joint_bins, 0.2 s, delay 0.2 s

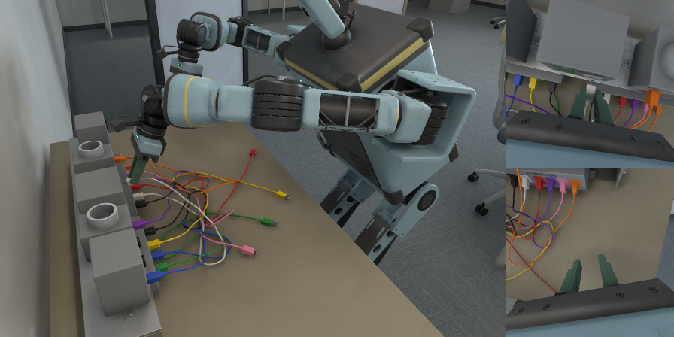R joints 127 80 -83 124 92 -86 25, 448 -363 193, 28 10 -96, 33 -94 0, 32. L joints 134 -3 -111 62 89 -66 67, 661 -44 141, 43 -1 -90, 0 -100 1, 16. Torso joints 363. Base. Camera 720 829 680, -34 -78 -53, -91 40 0

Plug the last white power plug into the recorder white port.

128 128 128 128 128 128 128 74 127 127 128 126 128 128 127 18 128 128 128 128
